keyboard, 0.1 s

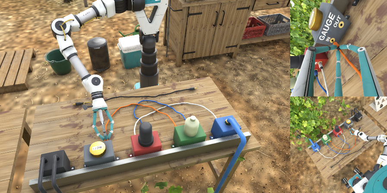R -210 896 631, 22 60 -77, -16 80 58, 10, tips 0 -14 198, 10 4 199, -9 4 199. Base. Camera 1705, -1 69 72, 100 1 0

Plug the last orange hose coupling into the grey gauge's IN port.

> s1 x10
